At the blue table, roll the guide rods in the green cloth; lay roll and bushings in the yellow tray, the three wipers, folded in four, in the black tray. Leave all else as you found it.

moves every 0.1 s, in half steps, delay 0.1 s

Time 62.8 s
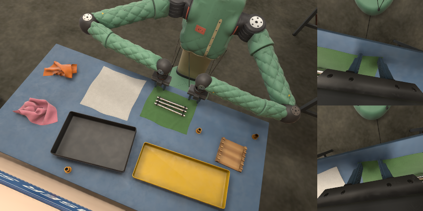C563 R526775419500600500593500464045e420714485 L580775398500600500593500464045e700733365

hold
R502502502
hold
L500502502
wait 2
R502502502500500500497 L502502502500500500497
R506502500 L498502502
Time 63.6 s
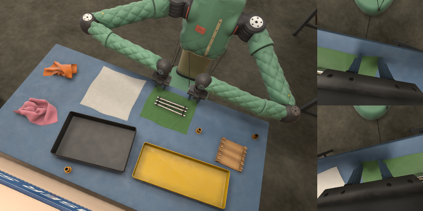C563 R526775419500600500593500464045e420714485 L579775398500600500593500464045e700733365

R510502498500500500497 L494502504500500500497
R510502498 L494502504
R510502498500500500497 L494502506500500500497
R512502498 L492502506
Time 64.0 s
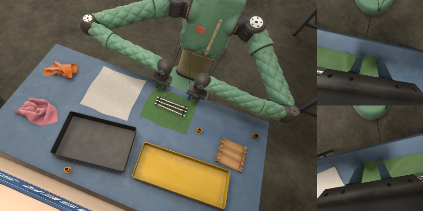C563 R528775418500600500593500464037e421714483 L578775398500600500593500464036e698733365

R512502498500500500497 L492502506500500500497
R510502500 L492502506
R510502500500500500497 L492502506500500500497
R508502500
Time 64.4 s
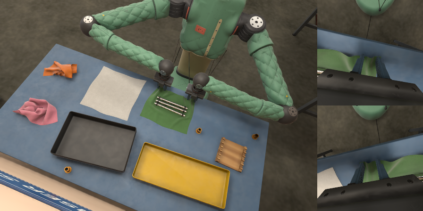C563 R529775417500600500593500464031e422714481 L576775399500600500593500464030e696733364

R506502500500500500497 L500502504500500500497
hold
R502502502500500500497 L502504502500500500497
hold
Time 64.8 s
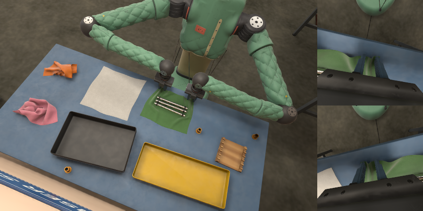C563 R530775417500600500593500464025e422714480 L576775399500600500594500465025e695734364

R502502502502500500497 L502502502500500500497
hold
R502502502500500500497 L502502502500502500497
hold
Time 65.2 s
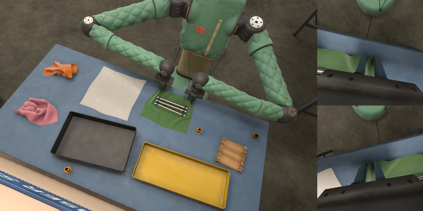C563 R530775417500600501593500464019e422714480 L576775399500600500593500465019e695734364

R502502502500500500497 L502502502500500500497
R502502502500500500492 L502502502500500500492
hold
R502502502500500500496 L502502502500500500496
